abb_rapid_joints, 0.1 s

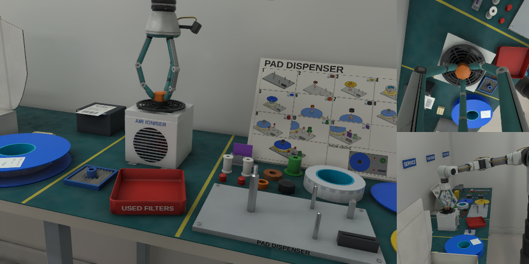R joints 80 25 -85 86 81 -90 -112, 647 -83 173, 0 0 -100, -99 14 0, 31, tips 0 -21 199, 19 10 199, -19 11 200. Torso joints 425. Base. Camera -165 -382 362, 92 22 -32, 25 -97 6
MoveAbsJ [80.5,25.5,-85.5,85.7,80.7,-89.5,-112.3], vmax, fine, tool0;
g_MoveTo 30.5;
Set_thumb [0.0,-21.3,198.7];
Set_index [19.1,10.3,199.2];
Set_middle [-18.8,11.5,199.5];
Set_torso [425.4];
Set_base [0.0,0.0,0.0];

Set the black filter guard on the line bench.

MoveAbsJ [81.4,25.6,-86.6,85.7,81.6,-88.7,-148.2], vmax, fine, tool0;
g_MoveTo 15.8;
Set_thumb [0.0,-9.3,195.1];
Set_index [1.6,0.6,193.3];
Set_middle [0.4,1.9,192.5];
Set_base [-0.1,-0.1,0.0];
